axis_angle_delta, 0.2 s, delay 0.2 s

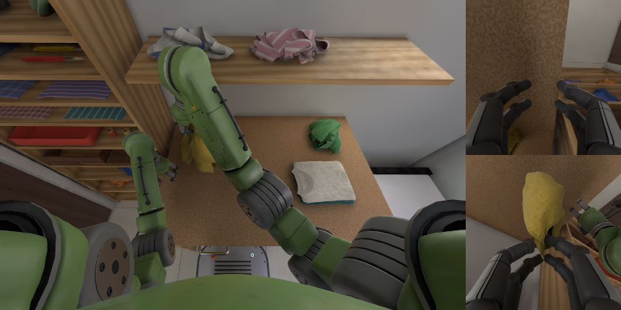R 485 140 1115, 33 20 -92, -59 80 -4, 1, tips 18 -9 147, 18 7 146, -18 8 148, -18 -8 148. L 429 296 848, 5 0 -100, 0 100 0, 40, tips 18 28 147, 18 -28 147, -18 -28 147, -18 27 147. Base. Head 0 57. Camera 110 5 1525, 53 0 -85, 0 -100 0

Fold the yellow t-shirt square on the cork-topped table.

right position: -0.7 -0.5 2.4; rotation: 0.61 -0.79 -0.02 2.2; gripper: 0.0; thumb: 0.0 2.7 -1.6; index: 0.0 -3.5 -2.4; middle: 0.0 -3.8 -2.7; ring: 0.0 3.5 -2.6
left position: -0.2 -0.1 0.2; rotation: 0.43 -0.90 0.00 0.2; gripper: 4.0; index: 0.0 0.0 0.0; middle: 0.0 0.0 0.0; ring: 0.0 0.0 0.0
base: 0.0 0.0 0.0
